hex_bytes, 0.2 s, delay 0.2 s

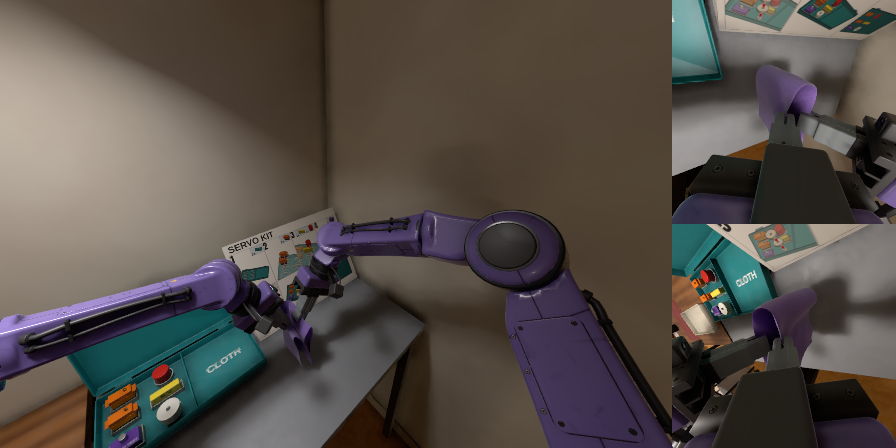R -91 467 390, -43 86 -28, 72 51 47, 2. L -127 466 367, 43 86 28, 72 -52 46, 2. Base. Camera 1426, 0 47 88, 100 0 0

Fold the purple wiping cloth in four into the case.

800800800800800800F208037F8800800800800F228018008F9
